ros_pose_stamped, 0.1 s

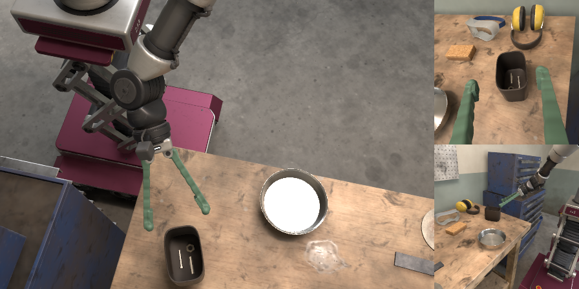R 371 -473 140, 40 -69 -61, -88 -48 -3, 96. Camera 484 -634 932, -8 38 -92, 98 21 0
pose: {position: {x: 0.3712, y: -0.4726, z: 0.1402}, orientation: {x: 0.767, y: -0.464, z: 0.387, w: 0.215}}
gripper: {position: 0.0960}

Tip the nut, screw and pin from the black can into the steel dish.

pose: {position: {x: 0.3705, y: -0.4747, z: 0.1350}, orientation: {x: 0.755, y: -0.497, z: 0.361, w: 0.231}}
